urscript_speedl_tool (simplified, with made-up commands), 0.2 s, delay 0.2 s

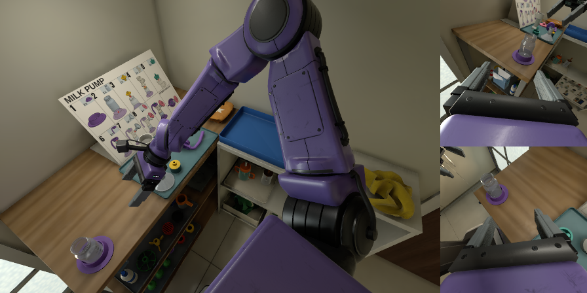R -252 515 286, -62 71 -33, -47 0 88, 84. L -405 571 -24, -2 32 95, 100 0 3, 94. Base. Camera 1401, 0 76 66, 100 0 0

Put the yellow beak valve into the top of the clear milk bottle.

right: speedl(in_tool([-0.170, 0.164, -0.121, -0.36, -0.01, 0.36]), a=5)
right: rq_move(27)
left: speedl(in_tool([0.000, 0.000, 0.000, 0.00, 0.00, 0.00]), a=5)
left: rq_move(0)
set_base([0.000, 0.000, 0.00])
